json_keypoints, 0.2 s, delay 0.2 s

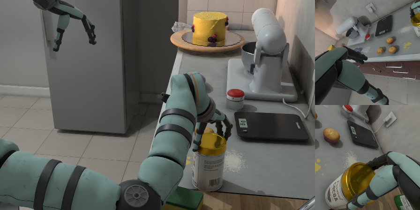R 612 -296 126, 4 6 -100, 100 -1 4, 80, tips 12 -10 103, 19 83 106, 3 82 106. L 407 -10 342, 0 0 -100, -100 0 0, 81, tips 13 10 103, 18 -89 104, 3 -90 105. Camera -6 -886 636, 55 71 -44, 80 -61 0
{"right": {"points": [607.1, -303.4, 246.0, 562.0, -295.2, 124.4, 661.9, -295.9, 128.4], "thumb": [12.5, -10.2, 103.3], "index": [18.6, 83.1, 106.1], "middle": [2.7, 81.7, 105.9]}, "left": {"points": [407.0, -9.7, 462.2, 356.4, -9.6, 342.3, 457.0, -9.5, 342.0], "thumb": [12.7, 10.3, 103.3], "index": [17.8, -89.0, 104.3], "middle": [3.4, -89.5, 105.2]}}

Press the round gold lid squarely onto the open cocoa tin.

{"right": {"points": [606.0, -302.6, 251.5, 568.5, -294.6, 130.1, 653.4, -295.1, 133.6], "thumb": [13.9, 28.9, 105.4], "index": [17.4, 60.2, 107.7], "middle": [3.2, 71.1, 105.7]}, "left": {"points": [405.7, -9.7, 463.1, 355.3, -9.6, 343.1, 455.9, -9.6, 343.1]}}
